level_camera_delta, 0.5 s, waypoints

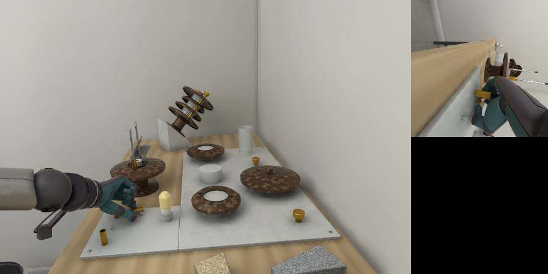R -187 367 611, 74 64 20, -26 0 96, 8, tips 17 31 106, 18 64 108, 6 43 74, -10 40 66, -21 39 59. Base. Camera 1197, -1 28 96, 100 5 0

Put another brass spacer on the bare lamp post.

R500503498500500500495t501501499i501495498m500500497r500500498l501500497 B500500500
